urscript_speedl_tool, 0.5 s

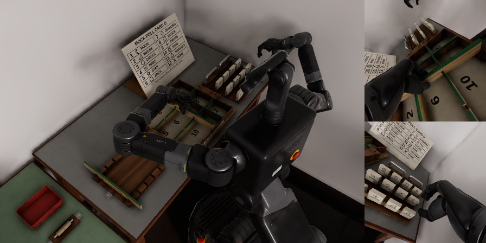R 436 990 1262, -20 97 15, -77 -25 59, 30, tips 15 24 124, 24 70 125, 6 69 125, -10 40 66, -22 39 60. L 19 1082 961, 3 100 1, -62 2 -78, 1, tips 14 -38 125, 23 -55 125, 6 -55 125, -10 -43 56, -22 -42 51. Base. Camera 1150, 0 77 64, 100 -1 0

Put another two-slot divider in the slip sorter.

speedl(in_tool([0.000, 0.000, 0.000, 0.00, 0.00, 0.00]), a=5) # right
rq_move(175) # right
set_thumb([0.000, 0.000, 0.000]) # right
set_index([0.000, 0.000, 0.000]) # right
set_middle([0.000, 0.000, 0.000]) # right
set_ring([0.000, 0.000, 0.000]) # right
set_little([0.000, 0.000, 0.000]) # right
speedl(in_tool([0.001, -0.001, 0.004, 0.00, 0.00, 0.00]), a=5) # left
rq_move(255) # left
set_thumb([0.000, 0.000, 0.000]) # left
set_index([0.000, 0.000, 0.000]) # left
set_middle([0.000, 0.000, 0.000]) # left
set_ring([0.000, 0.000, 0.000]) # left
set_little([0.000, 0.000, 0.000]) # left
set_base([0.000, 0.000, 0.000])
